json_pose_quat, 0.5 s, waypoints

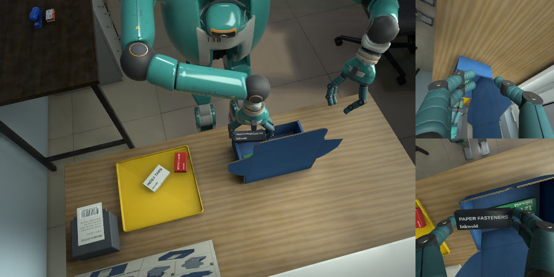R 465 -7 898, 0 0 -100, 20 98 0, 96, tips 0 -58 146, 12 54 147, -12 54 147. L 466 275 957, 33 -36 -87, 87 47 13, 33, tips 0 26 146, 12 -24 147, -12 -24 147. Base. Camera 924 -196 1774, -48 5 -88, 22 97 -6
{"right": {"position": [0.465, -0.007, 0.898], "rotation": [0.000, 0.103, 0.995, 0.000], "gripper": 0.096, "thumb": [0.000, -0.058, 0.146], "index": [0.012, 0.054, 0.147], "middle": [-0.012, 0.054, 0.147]}, "left": {"position": [0.466, 0.275, 0.957], "rotation": [0.242, 0.510, 0.823, -0.068], "gripper": 0.033, "thumb": [0.000, 0.026, 0.146], "index": [0.012, -0.024, 0.147], "middle": [-0.012, -0.024, 0.147]}, "base": [0.000, 0.000, 0.000]}

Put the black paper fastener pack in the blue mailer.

{"right": {"position": [0.459, 0.056, 0.850], "rotation": [0.000, -0.003, 1.000, 0.003], "gripper": 0.081, "thumb": [0.000, -0.048, 0.147], "index": [0.012, 0.046, 0.147], "middle": [-0.012, 0.046, 0.148]}, "left": {"rotation": [0.242, 0.510, 0.822, -0.069]}}
